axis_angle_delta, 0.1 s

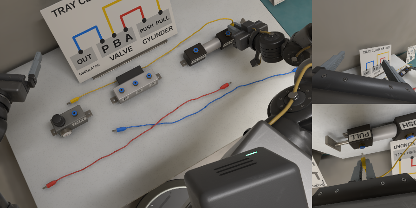R 378 -624 113, 76 -27 -58, 32 95 -2, 12. L 667 -16 397, 59 -76 -27, -79 -61 -1, 110. Camera 154 34 1119, 22 -25 -94, -75 -66 0

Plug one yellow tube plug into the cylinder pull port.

right position: 0.2 0.2 -0.8; gripper: 0.0
left position: 0.0 0.0 0.0
